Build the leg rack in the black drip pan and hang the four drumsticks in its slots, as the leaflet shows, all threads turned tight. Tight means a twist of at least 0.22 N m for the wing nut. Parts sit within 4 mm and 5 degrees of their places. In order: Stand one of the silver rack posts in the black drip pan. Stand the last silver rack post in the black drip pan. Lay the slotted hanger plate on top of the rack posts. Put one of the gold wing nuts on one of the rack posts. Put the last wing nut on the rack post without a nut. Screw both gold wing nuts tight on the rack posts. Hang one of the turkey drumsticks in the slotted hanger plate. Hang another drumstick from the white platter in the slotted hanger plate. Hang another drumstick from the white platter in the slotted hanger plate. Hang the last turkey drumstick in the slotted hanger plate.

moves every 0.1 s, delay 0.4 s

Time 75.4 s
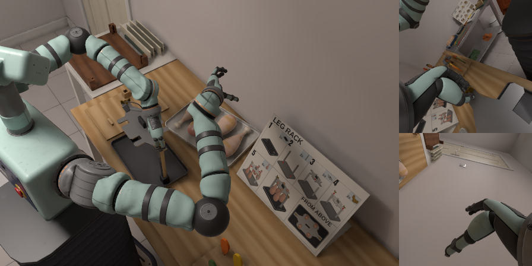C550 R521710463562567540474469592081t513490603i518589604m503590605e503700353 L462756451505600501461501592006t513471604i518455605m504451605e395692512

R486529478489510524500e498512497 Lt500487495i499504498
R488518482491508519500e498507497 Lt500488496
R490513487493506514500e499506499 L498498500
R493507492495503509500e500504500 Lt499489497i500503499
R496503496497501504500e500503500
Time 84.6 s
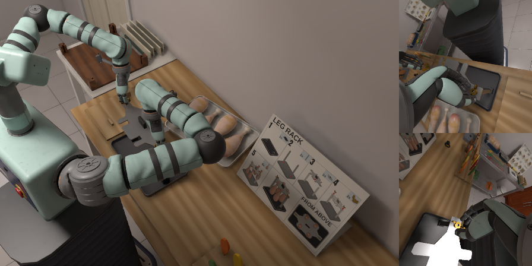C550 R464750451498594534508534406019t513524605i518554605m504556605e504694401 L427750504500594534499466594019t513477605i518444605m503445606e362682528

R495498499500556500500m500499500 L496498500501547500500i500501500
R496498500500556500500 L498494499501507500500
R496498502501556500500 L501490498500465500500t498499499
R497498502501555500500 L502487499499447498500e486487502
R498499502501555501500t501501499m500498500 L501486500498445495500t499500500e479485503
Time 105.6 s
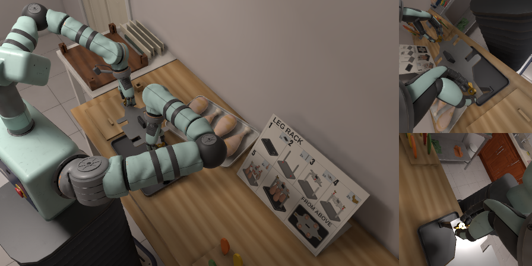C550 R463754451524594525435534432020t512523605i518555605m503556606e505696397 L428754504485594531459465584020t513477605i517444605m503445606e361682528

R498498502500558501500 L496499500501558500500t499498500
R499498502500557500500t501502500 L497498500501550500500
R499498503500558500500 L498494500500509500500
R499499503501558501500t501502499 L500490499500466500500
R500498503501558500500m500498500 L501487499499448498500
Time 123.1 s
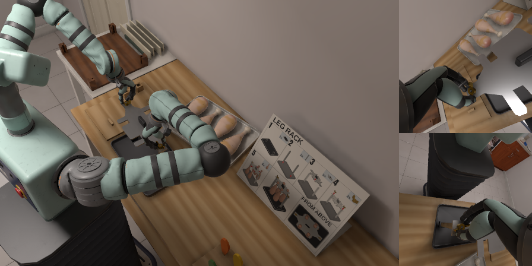C550 R463755450534594495407534513021t510522605i518555605m503555605e506693391 L427755504475594477432465435019t513477604i517445606m503445606e365660519

R499498502500518500500t509510498 L499499498500518500500t497499500
R500498502501518500500t510511498 L500499498500517500500
R499498501501514499500m499495499 L500499498499513500500t496499500i501503500
R499498500501509499500t512512498 L499499498499508500500t495499500
R500498501501508500500t512513497 L499499498500506499500
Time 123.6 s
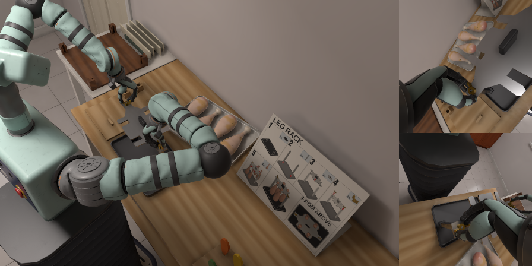C550 R462755451530594482418534546021t509521604i518555605m504555605e506691389 L427755505468594488413466465020t515477605i517443605m503445606e362664522

R500498501500508500500t513513497 L499499498500506499500t494498499
R500498500500507499500t514514497 L499499498500507500500i501503499
R500498501500507499500 L499499499499507500500i501504499
R500499501500507499500t515515496 L499499499499506500500t494498499
R500499500501507499500t516515496 L499499498500506500500t494497499
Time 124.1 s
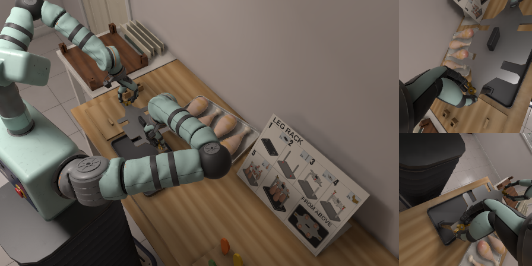C550 R462755451526594478427534560022t509521605i518555605m504555606e506690388 L427755505467594493408466479021t515477605i517444606m503445606e360666523

R500498500501507499500m498495498 L499499498500506500500t493497499
R500498500500508499500t517516495 L499499498500507500500
R499498501500508499500 L499499498500507500500
R500498501500508499500t518516495 L499499498499507500500i502505499
R500498501500512499500t518517494m498494497 L499499498499511500500t493496498
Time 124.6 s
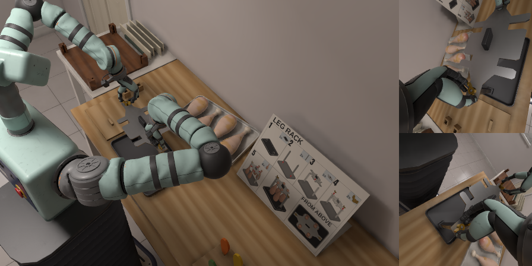C550 R462755451523594476434534567022t509521605i518555605m504556606e506690387 L428755504466594497406466490020t514477605i517444605m503445606e360668524

R500498501501517499500t519517494m498493497 L499499498500516500500
R500499501501515499500 L499499498500514500500
R498498499500493500500t520518494 L498499499500493500500t492495498
R498498499t520518493
Rt519518493m498492498
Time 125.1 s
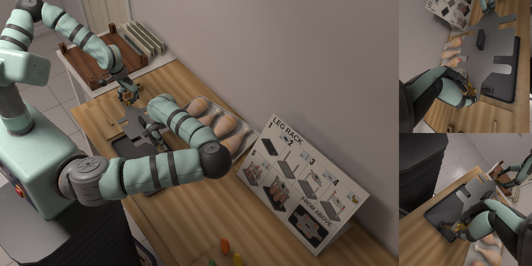C550 R462754451519594472446534577021t509522605i518555605m504557605e506688387 L428755504466594502406466506020t514478605i518445605m503445606e359670525

L499498500
Lt494494499
Rm499491498 L499498499499505500500i500504500
L499498498499512500500
L499498498499517500500i499504499
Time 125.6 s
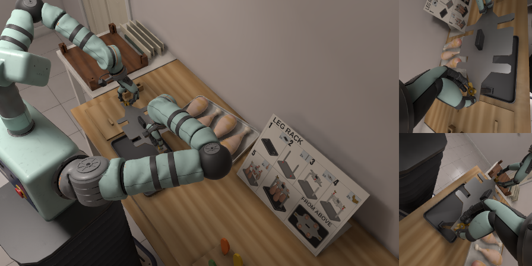C550 R462755451519594473442533575020t512523604i518555605m503556605e506689387 L428755504466594501406466503020t512478604i519445605m503445606e359669525

Rt519519493m499491497 L499499498499519500500t493493498
L499499498500520500500
Rt519519492 L499499498500520500500
L498499498500520500500t491492497
Rt519520492 L498499498499520500500
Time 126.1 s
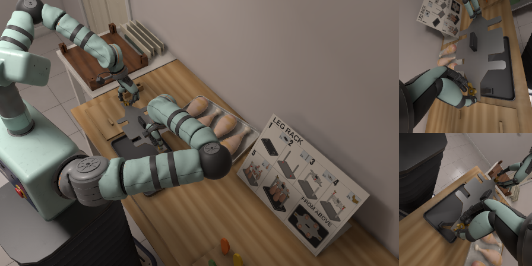C550 R462754451519594473442533575021t512522605i518555605m503556606e506689387 L428755504467594508409466523021t514478605i517445606m503445606e358672526

L499499498499520500500t490491497
L499499497500520500500t489491497
L498499497500520500500t487491497
L498499498500520501500t486491496i503505498
Rt519521492m499491496 L498499498500520501500t486490496
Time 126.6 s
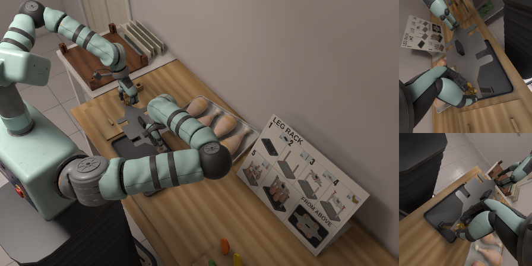C550 R462755451519594473442533574021t512522605i518555605m503556606e506689387 L428755504473594520425467557021t517478605i516444606m503445606e358677528

L498499497500520500500t485490496i503506498
R499499499500500500500 L499499499500500500500t484490496
L499499500t483490496
Lt483490496i503507499
Rt518521492m500490497 Lt482490495
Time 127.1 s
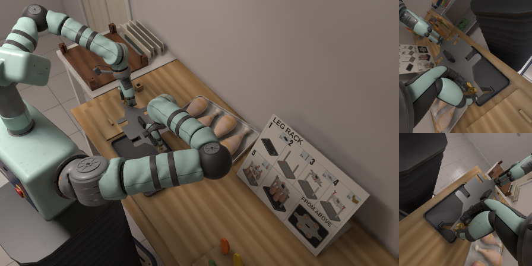C550 R462755451519594473442533574021t513522605i518555605m503556605e506689387 L428755504481594528445467577021t518477605i516444605m503445606e359681529

hold
Lt481489495
R498498500500498499500t517520492 L499499499500497501500
R498499499500491498500 L498499499500490501500t480488495i502508499
R498499499501482498500 L498499500500480501500t480488494
R499498498501473498500t515519493 L498499501500470501500
